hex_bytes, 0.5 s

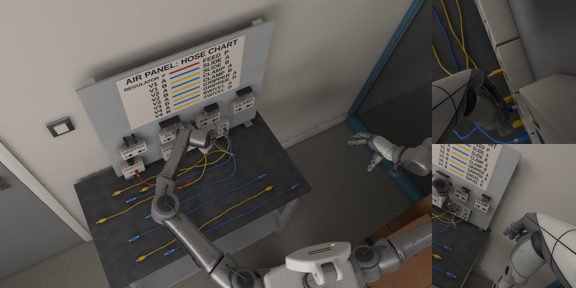R 578 1202 654, -27 96 12, -42 -23 88, 104, tips 9 -10 133, 25 112 135, 6 113 135, -11 113 131. L 29 1496 899, 59 48 65, 43 -87 24, 0, tips 18 -40 122, 19 -62 123, 7 -49 67, -11 -47 60. Base. Camera 1598, 2 87 50, 100 -2 0

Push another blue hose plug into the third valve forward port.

7FD7FD7FF80080080000080080080080080080080080080080080080082E80C824800800800FFF8277297678318BB75380080080E8007FE7FE800800800
